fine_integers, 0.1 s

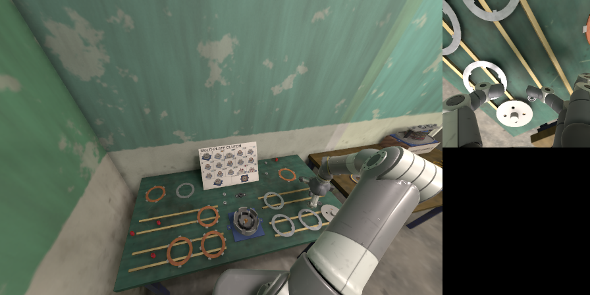R 545 -347 70, -1 1 -100, 91 -42 -1, 39, tips 0 -34 158, 30 121 160, 0 29 160, -30 124 157. Base. Camera 26 159 865, 78 2 -63, 3 -100 0
54465,-34675,7018,-26434,-16792,8,3920,0,-3364,15818,3034,12079,16049,0,2886,15971,-3034,12445,15714,0,0,0

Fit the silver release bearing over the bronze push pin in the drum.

55273,-38274,6303,-28089,-14112,-55,3768,0,-3138,15730,3034,12579,15649,0,2850,16022,-3034,12497,15731,0,0,4
